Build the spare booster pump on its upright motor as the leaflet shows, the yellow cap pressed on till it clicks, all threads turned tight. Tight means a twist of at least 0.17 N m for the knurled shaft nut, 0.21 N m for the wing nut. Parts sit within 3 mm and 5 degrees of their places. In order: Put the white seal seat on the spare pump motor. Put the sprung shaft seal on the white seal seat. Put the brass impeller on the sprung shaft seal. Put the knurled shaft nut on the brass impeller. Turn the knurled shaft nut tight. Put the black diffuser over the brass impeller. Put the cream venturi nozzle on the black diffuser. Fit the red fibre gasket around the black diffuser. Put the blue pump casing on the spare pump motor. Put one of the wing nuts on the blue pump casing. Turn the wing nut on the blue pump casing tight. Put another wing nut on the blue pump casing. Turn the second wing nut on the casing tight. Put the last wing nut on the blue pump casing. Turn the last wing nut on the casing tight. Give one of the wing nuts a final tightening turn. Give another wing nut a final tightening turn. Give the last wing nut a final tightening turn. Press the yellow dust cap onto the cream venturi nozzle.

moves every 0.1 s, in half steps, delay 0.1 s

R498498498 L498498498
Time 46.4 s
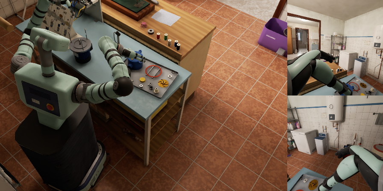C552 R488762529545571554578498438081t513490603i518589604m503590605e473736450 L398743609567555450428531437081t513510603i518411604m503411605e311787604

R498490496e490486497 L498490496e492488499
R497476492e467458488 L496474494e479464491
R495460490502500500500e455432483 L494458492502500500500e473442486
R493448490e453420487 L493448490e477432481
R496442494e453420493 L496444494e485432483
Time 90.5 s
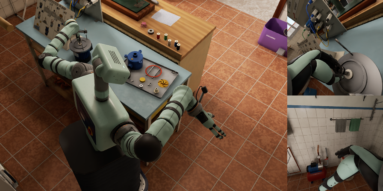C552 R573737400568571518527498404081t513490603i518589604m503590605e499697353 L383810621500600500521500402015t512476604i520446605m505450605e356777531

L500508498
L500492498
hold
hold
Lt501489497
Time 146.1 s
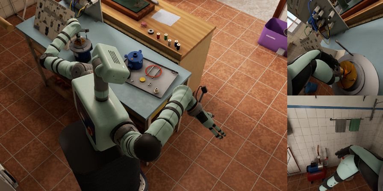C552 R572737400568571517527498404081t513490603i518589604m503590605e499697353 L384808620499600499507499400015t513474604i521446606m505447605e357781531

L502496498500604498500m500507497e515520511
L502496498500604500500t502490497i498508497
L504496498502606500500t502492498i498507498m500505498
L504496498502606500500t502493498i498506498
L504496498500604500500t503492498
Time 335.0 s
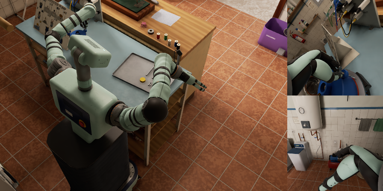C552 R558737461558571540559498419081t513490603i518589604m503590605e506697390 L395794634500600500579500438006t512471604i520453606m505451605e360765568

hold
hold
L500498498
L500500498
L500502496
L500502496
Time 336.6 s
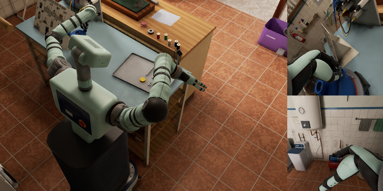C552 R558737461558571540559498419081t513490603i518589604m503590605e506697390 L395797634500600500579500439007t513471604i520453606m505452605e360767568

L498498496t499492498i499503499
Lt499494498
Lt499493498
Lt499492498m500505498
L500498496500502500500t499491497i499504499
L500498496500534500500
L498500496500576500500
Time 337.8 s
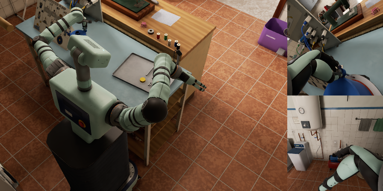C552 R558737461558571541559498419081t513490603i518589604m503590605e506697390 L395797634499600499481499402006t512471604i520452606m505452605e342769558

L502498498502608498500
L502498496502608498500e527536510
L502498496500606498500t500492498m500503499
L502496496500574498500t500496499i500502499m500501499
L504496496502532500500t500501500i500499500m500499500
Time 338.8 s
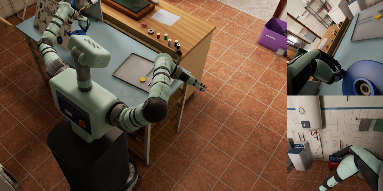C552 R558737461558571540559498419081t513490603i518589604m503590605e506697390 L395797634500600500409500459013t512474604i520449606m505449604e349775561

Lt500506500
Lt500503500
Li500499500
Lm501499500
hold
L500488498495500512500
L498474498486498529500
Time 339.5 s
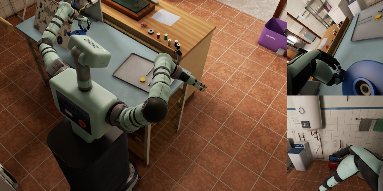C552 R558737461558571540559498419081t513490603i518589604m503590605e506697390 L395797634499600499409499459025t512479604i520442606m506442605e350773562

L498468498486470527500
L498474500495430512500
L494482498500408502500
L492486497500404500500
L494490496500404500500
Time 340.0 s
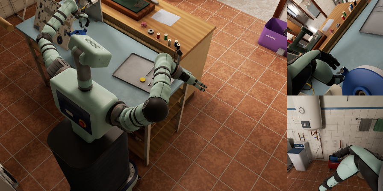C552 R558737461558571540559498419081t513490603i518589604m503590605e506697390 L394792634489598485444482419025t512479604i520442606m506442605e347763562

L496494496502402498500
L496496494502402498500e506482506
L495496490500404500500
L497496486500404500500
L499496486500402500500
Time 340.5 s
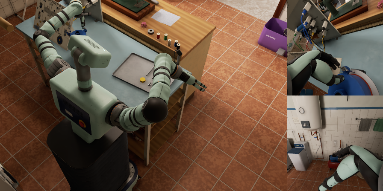C552 R558737461558571540559498419081t513490603i518589604m503590605e506697390 L393791632505598483532482407025t512479604i520442606m506442605e349758563

L503498486500402500500
L507502486500404500500
L507510488500434502500
L504516494500474502500
L498514500500528500500
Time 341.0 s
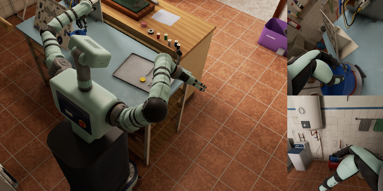C552 R558737461558571540559498419081t513490603i518589604m503590605e506697390 L394793630515599492588483455025t512479604i520442606m506442605e357755568

L492504506498580500500
L493498510500608498500
L497496512500614498500e456520477
L503496510500614500500e471524484
L509496509502614500500
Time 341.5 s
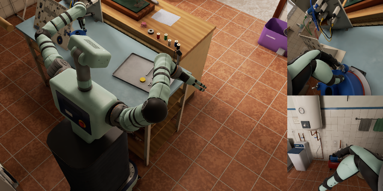C552 R558737460558571541559498419081t513490603i518589604m503590605e506697390 L392795632504598482525482405024t512479604i520443606m506442605e347761562

L510496505502614498500
L510496499500614498500
L508494496500616500500i500499499
L505496492502614500500i500499499
L503496490502614500500
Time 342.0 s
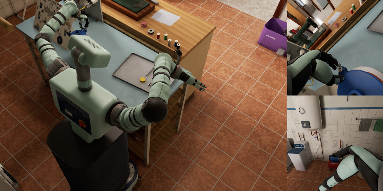C552 R558737461558571540559498419081t513490603i518589604m503590605e506697390 L394795634487598488427482434025t512479604i520442605m506442605e350767563

L501496490500612500500
L500488494500544502500
L500478498500450502500i501501500
L498476500500398502500e450492477
L496482500500384500500e455482479
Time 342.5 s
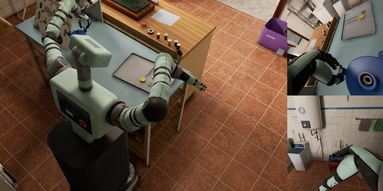C552 R558737461558571540559498419081t513490603i518589604m503590605e506697390 L394793634484598492412482456025t512479604i520442605m506442605e351766564

L494490500502384500500i500500501e465474484
L494496498502384500500
L496496494500384500500
L495496490500384500500
L495496486502384500500
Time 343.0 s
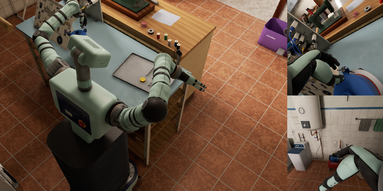C552 R558737461558571540559498419081t513490603i518589604m503590605e506697390 L393792633500598482501482402025t512479604i520442606m506442605e347758562

L497496484502384500500
L503498484500382500500
L509502483500386500500
L509508487500420502500
L504516494e521492509
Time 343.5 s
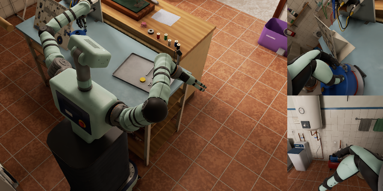C552 R558737461558571540559498419081t513490603i518589604m503590605e506697390 L394793630516598492587483454025t512479604i520442606m506442605e358754568

L496514500498528500500
L490502507500582498500
L491496509500610498500e448522477
L497496512500618500500
L503496512500618500500
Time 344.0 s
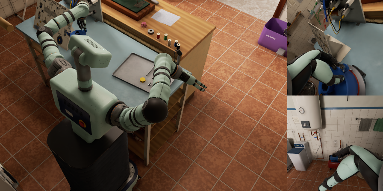C552 R558737460558571541559498419081t513490603i518589604m503590605e506697390 L392795631508598484549482415025t512479604i520442606m506442605e348757563

L509496509500616498500
L510496505502616498500
L510496501502616500500i500500499
L508494496502616500500
L505496492500618500500
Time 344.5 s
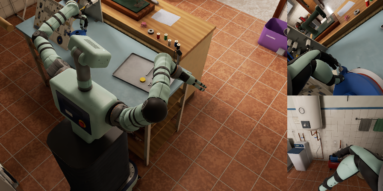C552 R558737461558571540559498419081t513490603i518589604m503590605e506697390 L394795634490598485445482419025t512479604i520442605m506442605e347763562

L501496492500616500500i501500500
L499496490500614500500
L499496490500582500500
L502496494500534500500
hold
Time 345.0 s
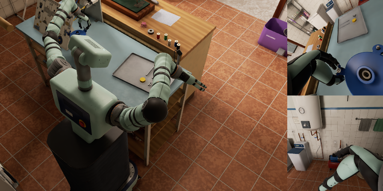C552 R558737461558571540559498419081t513490603i518589604m503590605e506697390 L394795633484599499401484495025t512479604i520441605m506442605e359765568

L498496494502500502500i500501500
L498496496i500502500
hold
L500496498500496500500
L500488498500460502500
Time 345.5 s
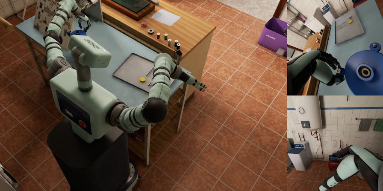C552 R558737461558571540559498419081t513490603i518589604m503590605e506697390 L394795633483599500402483495025t512479604i520441605m506442605e359765568

L500478500500414502500i499503500
L498476500500390500500i500501500
L496482500500384498500i500499500
L496490500502382498500e467474480
L496494498502384500500
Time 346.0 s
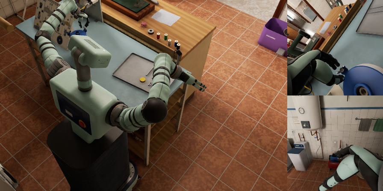C552 R558737460558571540559498419081t513490603i518589604m503590605e506697390 L393792634489598485442481421024t512479604i520443605m506442605e346759561

L496496494502384500500
L493498490500384498500
L495496486500384498500
L499496484500384500500
L505498484500384502500
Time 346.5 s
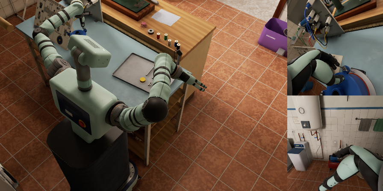C552 R558737461558571540559498419081t513490603i518589604m503590605e506696390 L393792632509598484546482413025t512479604i520442605m506442605e350754564

L509502483500386502500
L507510488500424502500
L504516494500474502500
L496512502500536500500
L490504507500588500500
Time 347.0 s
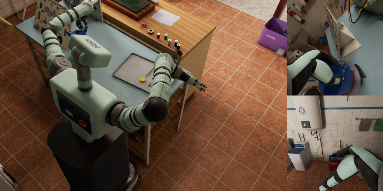C552 R558737461558571540559498419081t513490603i518589604m503590605e506696390 L394795630515598492588483456025t512479604i520442605m506442605e356754567

L491496511500612500500
L497494512500618498500
L503496510500618498500
L509496509502616498500
L510496505502616500500e490526495
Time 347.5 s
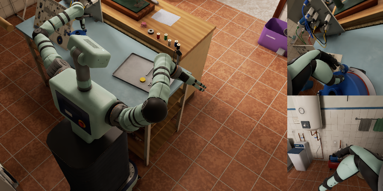C552 R558737460558571541559498419081t513490603i518589604m503590605e506696390 L392796633500598482505482402025t512479604i520442605m506442605e345757561

L510494499500616500500
L508494496500616500500
L506496494500616500500
L501496490500616500500
L499496490502612500500
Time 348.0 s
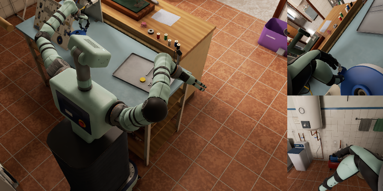C552 R558737461558571540559498419081t513490603i518589604m503590605e506697390 L394795634484598491414482453025t512479604i520441605m506442605e352765565

L502488494502536500500
L502478498500442502500
L496476500500396502500
L496482500500384500500
L494490498500382500500
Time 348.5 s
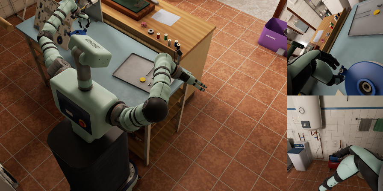C552 R558737460558571540559498419081t513490603i518589604m503590605e506697390 L394792634486598488425482436025t512479604i520442605m506442605e347760562

L494496498502384500500
L496498496502384500500
L495496490502384500500
L495494486502384500500
L497496484500384500500
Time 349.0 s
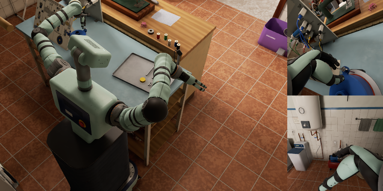C552 R558737461558571540559498419081t513490603i518589604m503590605e506697390 L393792632504598483525482405025t512479604i520442605m506442605e348754563

L503498484500384500500
L509502483500386500500
L509510487500424502500
L504516494500476502500
L496512502500534500500
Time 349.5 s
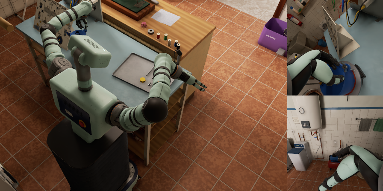C552 R558737461558571540559498419081t513490603i518589604m503590605e506697390 L394794630516598493590483460025t512479604i520442605m506442605e358753568

L490504507500586500500
L491498509500612500500
L497496512500618500500
L503496512500618500500e467514482
L509496509500616498500
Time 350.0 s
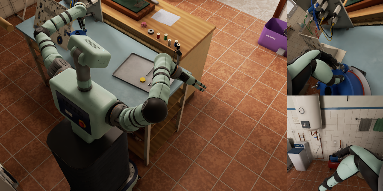C552 R558737460558571541559498419081t513490603i518589604m503590605e506697390 L392796632504598482526482405025t512479604i520442605m506442605e346756562

L510496505500616498500
L510496499502618500500
L508494496502616500500
L503494492500616500500
L501496490500618500500
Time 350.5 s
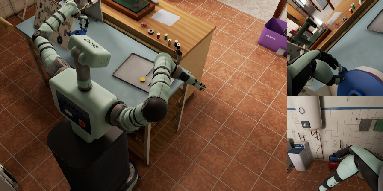C552 R558737461558571540559498419081t513490603i518589604m503590605e506697390 L394795634487598488427482434025t512479604i520441605m506442605e349763563

L501496492500610500500
L502488494500536500500
L502478498500442502500
L496476498500396502500
L494482498502384502500
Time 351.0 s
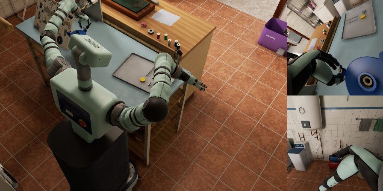C552 R558737461558571540559498419081t513490603i518589604m503590605e506697390 L394793634484598491413482454025t512479604i520442605m506442605e349761563

L494490500502382500500
L496496500502384500500
L496498496500386500500
L493496490500384500500
L495496486502384500500
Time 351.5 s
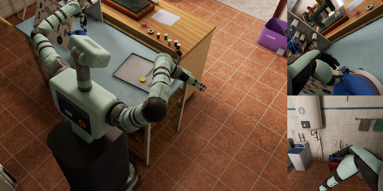C552 R558737461558571540559498419081t513490603i518589604m503590605e506697390 L393792633500598481503482402025t512479604i520442605m506442605e346753562

L499496484502384500500
L503498482500384500500
L509502483500386500500
L509510489500424502500
L504516494
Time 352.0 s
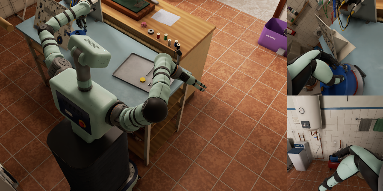C552 R558737461558571540559498419081t513490603i518589604m503590605e506697390 L394793630516598492588482455025t512479604i520442605m506442605e358752568

L496512500500534500500
L490502507500588500500
L491496511500612500500
L495496512500616500500
L503496512500618500500e465514480
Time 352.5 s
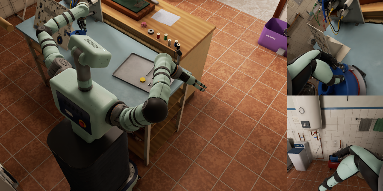C552 R558737460558571541559498419081t513490603i518589604m503590605e506697390 L392796631508598484547482414024t512479604i520443605m506442605e348754563

L509496509500618498500
L510496505500616498500
L510496499502616498500
L508496496502616500500i501499501
L504496494502616500500
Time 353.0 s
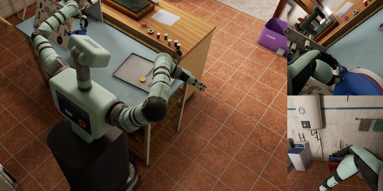C552 R558737461558571540559498419081t513490603i518589604m503590605e506697390 L394796634490598485443482420025t512479604i520442605m506442605e346761562

L501496490500618500500i501499500
L499496490500614500500
L501496492500576500500i500501500
L500496494500530502500
Li500502500
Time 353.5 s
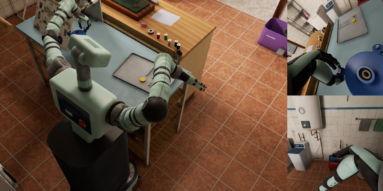C552 R558737461558571540559498419081t513490603i518589604m503590605e506697390 L394796633484599499401484495026t512479604i520440606m506442605e358764568

Li500503499
L498496496
L500496498500494500500i500504499
L500488500500456502500
L500476502500410502500i499504499
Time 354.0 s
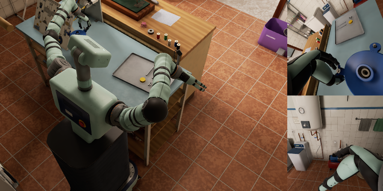C552 R558737461558571540559498419081t513490603i518589604m503590605e506697390 L394795633483598498402483489025t512479604i521441605m506442605e356763566

L500476500502388500500i499501500
L498484498502384498500i500499500
L496490498502382498500
L494494498502384500500
L496496494500384500500
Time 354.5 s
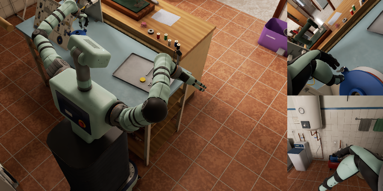C552 R558737460558571540559498419081t513490603i518589604m503590605e506696390 L393792633493598483463482409024t512479604i520443605m506442605e345755561

L495498490500384498500
L495496486502384500500
L497496484500384500500
L505500482500384500500
L509504483500388502500
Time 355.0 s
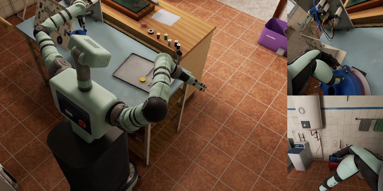C552 R558737461558571540559498419081t513490603i518589604m503590605e506696390 L393792631513598486565481427025t512479604i520442605m506442605e353752565

L507508490500428504500
L504514496500480502500
L496512502498542500500
L490502507498592500500
L491498509500612498500
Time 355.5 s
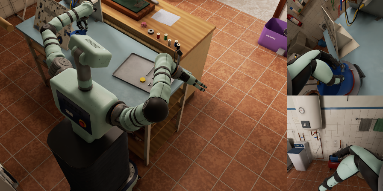C552 R558737461558571540559498419081t513490603i518589604m503590605e506697390 L394796631514598489578482440025t512479604i520442605m506442605e353754565

L497496510500616498500
L505496512502618500500
L509496509502618498500i500499501
L510496505500618498500e488522493
L510496501500616500500e504534502
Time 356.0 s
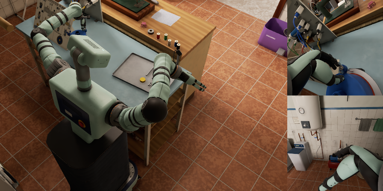C552 R558737461558571540559498419081t513490603i518589604m503590605e506697390 L393796633496598482480482404024t512479604i519443605m506442605e345757561

L508494496502616500500i501499500
L505494492502616498500i501499500
L501496490500616500500
L499496490500606502500
L502486494500528500500
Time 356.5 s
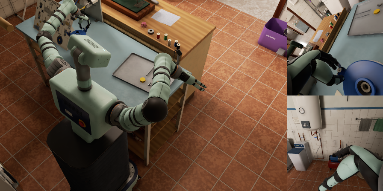C552 R558737461558571540559498419081t513490603i518589604m503590605e506697390 L394796633484599495405483474026t512479604i520440606m506442605e355764566

L502476498500436502500i501501499
L496478500500392502500i500501500
L494484500502384500500
L494490498502384500500
L494496498500384500500
